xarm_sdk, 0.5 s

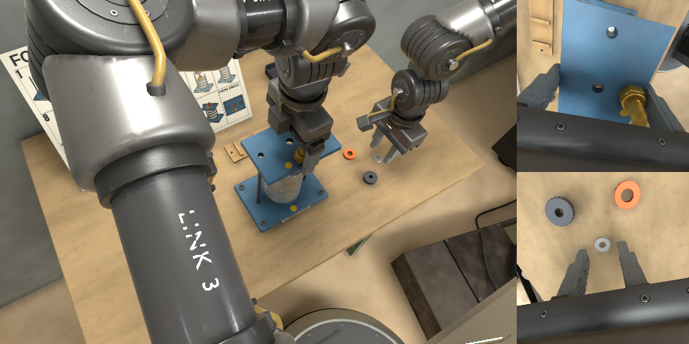R 446 -244 36, 0 0 -100, 100 1 0, 36. L 475 0 196, 0 0 -100, -100 0 0, 94. Camera 200 243 739, 41 -27 -87, -50 -87 3
right.set_servo_cartesian([446.4, -243.9, 35.9, 179.8, 0.2, 90.3])
right.set_gripper_position(279)
left.set_servo_cartesian([475.5, -0.5, 195.8, -179.9, 0.0, -90.1])
left.set_gripper_position(726)

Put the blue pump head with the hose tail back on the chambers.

right.set_servo_cartesian([445.9, -243.5, 24.7, 179.8, 0.1, 90.2])
left.set_servo_cartesian([475.1, -0.8, 185.1, -179.9, 0.0, -90.1])
left.set_gripper_position(538)
